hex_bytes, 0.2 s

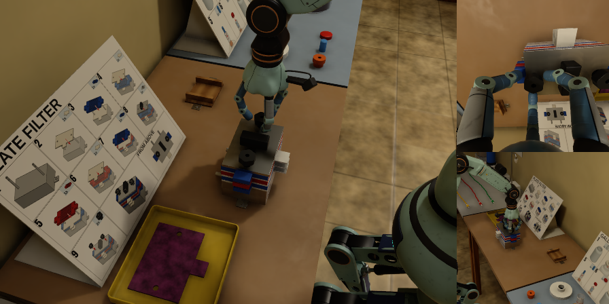R 76 578 664, 0 100 1, -78 0 -63, 42, tips 0 -29 147, 24 14 147, -25 14 147. Camera 707, 0 72 69, 100 0 0

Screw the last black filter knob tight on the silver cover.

8008008007ED7F7238B53800800800800800800800800800
